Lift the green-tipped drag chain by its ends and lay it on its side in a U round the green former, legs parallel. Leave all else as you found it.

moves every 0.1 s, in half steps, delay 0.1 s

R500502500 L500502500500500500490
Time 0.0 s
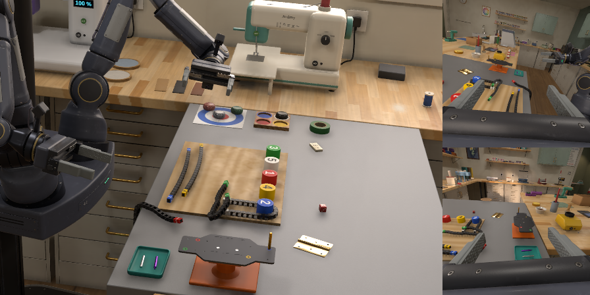C525 R446679601597516480482484403110e375610661 L500674716491507401401488508110e445620782

L502504486503498498500
L506508462511494494473
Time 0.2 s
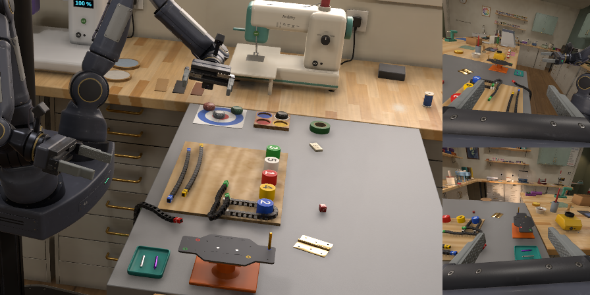C525 R447679601597516480482484403110e375610661 L500674716491507401401488508110e445620782

L511516436520490490500
L515524418526486488460
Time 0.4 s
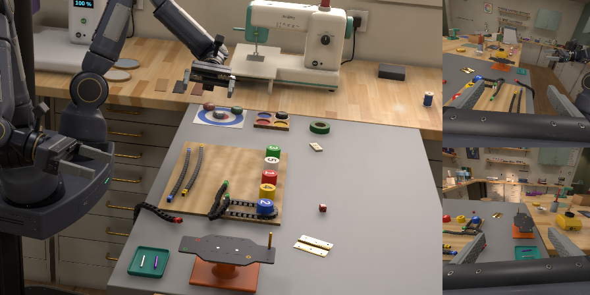C525 R447679601597516480482484403110e375610661 L501675711494512401401491505106e444620781

L517530411527486486468
L517536411529486485467
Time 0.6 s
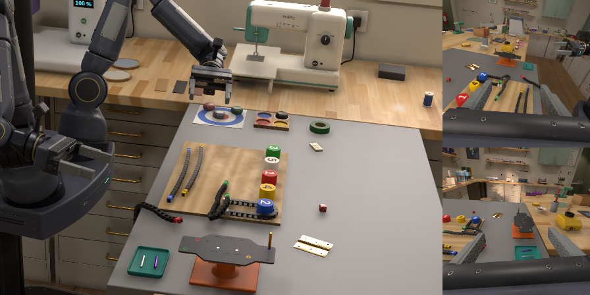C525 R447679601597516480482484403110e375610661 L503678702500522402400495499077e443619779

L518540410529486485500
L517544411529486485480
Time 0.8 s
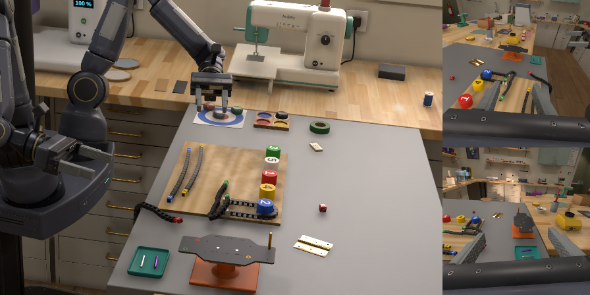C525 R447679601597516480482484403110e375610661 L505681692506532405400501494051e444618778

L516548414530486487500
L516548416530488487484
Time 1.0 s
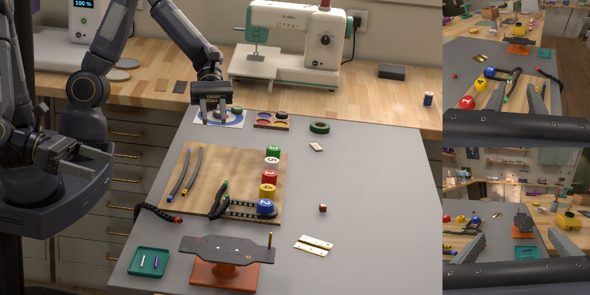C525 R447679601597516480482484403110e375610661 L507686683512541410401507490035e446618775

L516550414529490488500
L516554416529490488500
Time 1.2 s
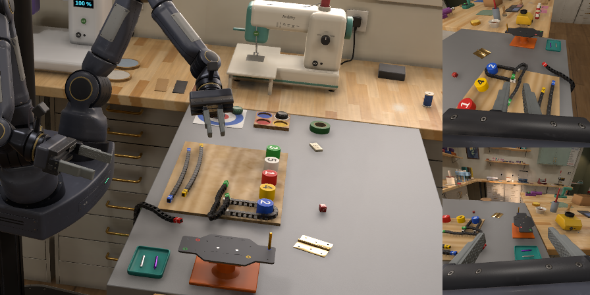C525 R447679601597516480482484403110e375610661 L508691674517550415402513487021e450619770

L515556422527490489500
L515554422527492489500
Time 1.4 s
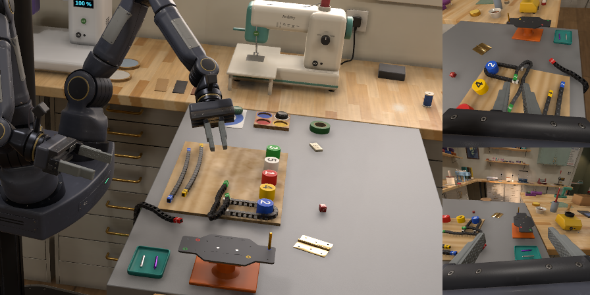C525 R447679601597516480482484403110e375610661 L510697665522557421403518486021e454619763

L513548432524494489500
L509538447518494491500
